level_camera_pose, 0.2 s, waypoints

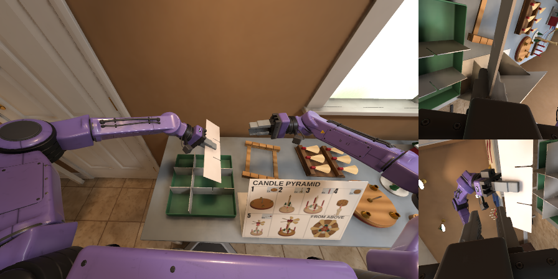R 170 397 384, -99 15 1, 15 99 -1, 26. L 15 498 370, 77 64 -2, 64 -77 -1, 6. Base. Camera 743, 0 77 64, 100 0 0
R543599346401515501515599499026 L504625343577564498564423499006 B500500500

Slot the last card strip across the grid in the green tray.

L504629338562579498579438498000
